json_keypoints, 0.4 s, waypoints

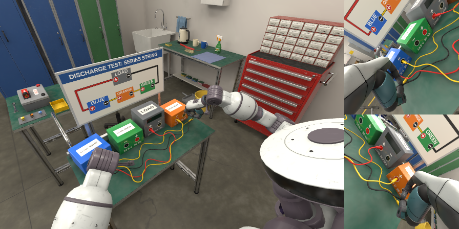R 756 -315 885, 10 -25 -96, 95 32 2, 0, tips 24 44 133, 27 70 135, 9 56 78. L 740 312 883, 8 26 -96, -97 26 -1, 0, tips 24 -44 133, 27 -70 136, 9 -56 79. Base. Camera 207 376 1571, 58 -54 -61, -67 -74 1
{"right": {"points": [743.8, -284.6, 1000.3, 746.4, -317.7, 884.5, 765.4, -311.4, 884.9], "thumb": [24.1, 43.9, 132.8], "index": [27.3, 70.3, 135.4], "middle": [8.7, 56.0, 78.4]}, "left": {"points": [730.6, 281.8, 998.9, 730.1, 315.1, 883.1, 749.4, 309.9, 883.3], "thumb": [23.6, -44.0, 133.3], "index": [27.4, -69.8, 136.3], "middle": [8.8, -56.1, 78.6]}, "base": [0.0, 0.0, 0.000]}

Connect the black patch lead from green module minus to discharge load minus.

{"right": {"points": [747.8, -247.8, 1015.2, 754.6, -276.4, 898.4, 771.0, -265.0, 898.3], "thumb": [25.6, 52.4, 129.3], "index": [29.2, 60.7, 130.4], "middle": [8.8, 56.1, 78.2]}, "left": {"points": [732.9, 245.6, 1013.7, 737.7, 275.0, 897.0, 754.5, 264.3, 896.7], "thumb": [25.0, -53.4, 128.8], "index": [28.9, -60.4, 130.8], "middle": [8.8, -56.4, 78.6]}, "base": [0.1, 0.0, 0.000]}
